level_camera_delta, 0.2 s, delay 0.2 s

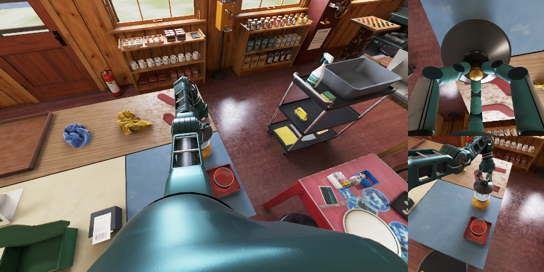R -26 631 522, 0 100 0, -92 0 40, 21, tips 0 -19 152, 17 10 152, -16 9 152. Camera 1710, 0 81 58, 100 0 0

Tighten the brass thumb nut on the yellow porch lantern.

R499497500500423500506t500497499i502502499m498501499
